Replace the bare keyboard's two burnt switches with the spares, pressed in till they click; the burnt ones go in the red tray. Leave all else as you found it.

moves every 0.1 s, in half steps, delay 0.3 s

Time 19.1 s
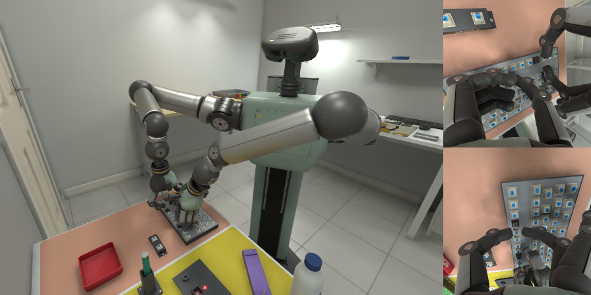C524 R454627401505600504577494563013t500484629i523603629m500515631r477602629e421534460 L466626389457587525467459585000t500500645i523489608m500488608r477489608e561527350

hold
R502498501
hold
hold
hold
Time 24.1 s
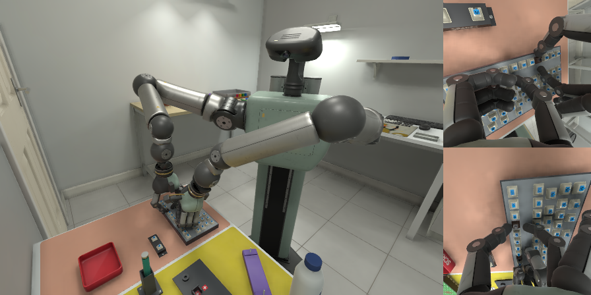C524 R454630400500600500577500563016t500482644i523602630m500516644r477602630e425528460 L466628390456586525467458585000t500500645i523489608m500488608r477489608e562530352

Ri500493505m500477489r500494505
Rt500518492i500493505m500476488r500494505
Rt500519491i500493504m500476487 Lt500500501
Ri500493504m500475486
Rt500520491i500493504m500474486r500492506
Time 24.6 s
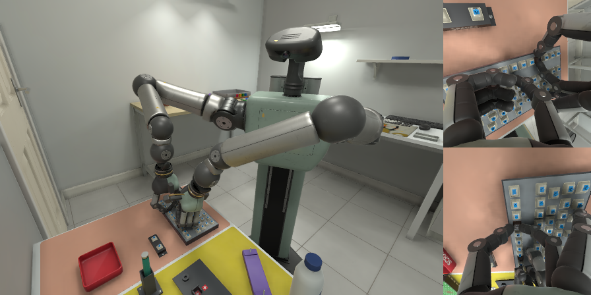C524 R454630400499600499577501563007t500486642i523592637m500510643r477597634e424529460 L466628390456586526467458585000t500500645i523489608m500488608r477489608e562530352

Ri500493504
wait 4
Ri500512492r500507493
Ri500513491r500510491
Ri500513490r500510491
Ri500511491r500509491
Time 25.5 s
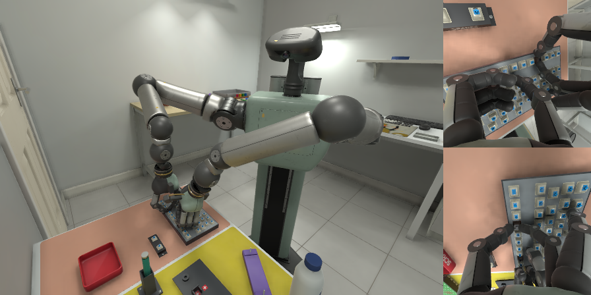C524 R454630400500600500577500563007t500485643i523587641m500510643r477596635e424529460 L466628390457586526467458585000t500500645i523489608m500488608r477488608e562530352

Ri500506495r500501499
Ri500503498r500498502
Ri500499501r500498502
Rr500499501
Lt500501500
hold
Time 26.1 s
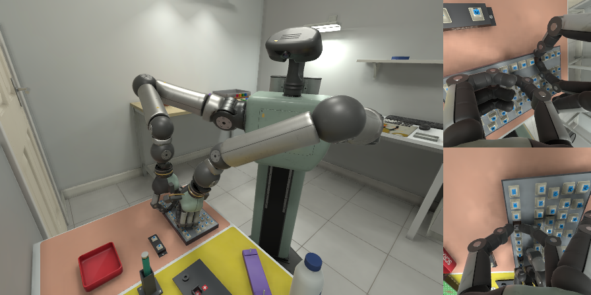C524 R454630400499600499577501563007t500485643i523603628m500510643r477603629e425529460 L466628390456586526467458585000t500500645i523489608m500488608r477488608e562530352

hold
R502512504
R502508504
R502504504 Lr500501500
R504500505 L503510499t500500501
R504496505 L503514499r500501501
R504492505 L503518499r500500501e496524495
R502490504 L504522498e499532490
R502486504 L504524498e498530492
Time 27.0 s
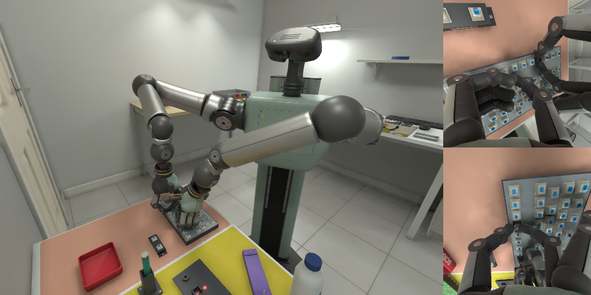C524 R454630400499600499578501563007t500485643i523603629m500510643r477602629e425529460 L466628390457586526467458585000t500500645i523489608m500488608r477489608e562530352

R502490501m500481489 L504528498t500499501r500499500
R502494501t500512494m500482489e503488499 L504532498
R500494500m500482488e505480499 L505534496
R500494500t500513493m500481487e505482499
R500494500e504488500 L505536496
